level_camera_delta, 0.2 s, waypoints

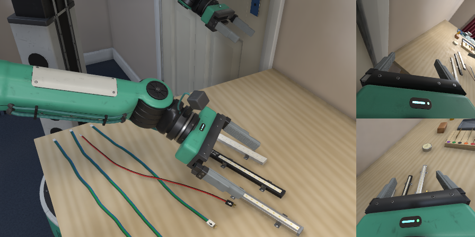R 122 446 433, 84 46 -31, -38 9 -92, 110. L 189 410 929, 73 39 -57, -53 -21 -82, 110. Camera 538, 0 61 79, 100 0 0

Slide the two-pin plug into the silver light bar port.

R482521501501512510500 L500500500500500500500
